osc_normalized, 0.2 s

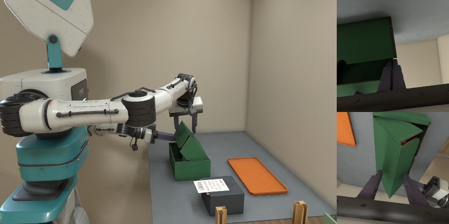R 524 148 168, 6 50 -86, -99 -4 -10, 58. L 508 238 101, 97 5 -24, -5 100 0, 2. Base. Camera 409 -970 542, 4 97 -25, 100 -4 -2

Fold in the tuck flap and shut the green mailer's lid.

[0.000, 0.000, 0.000, -0.002, -0.001, 0.004, 0.14, 0.000, 0.000, 0.000, 0.000, 0.000, 0.000, 0.73, 0.000, 0.000, 0.000]
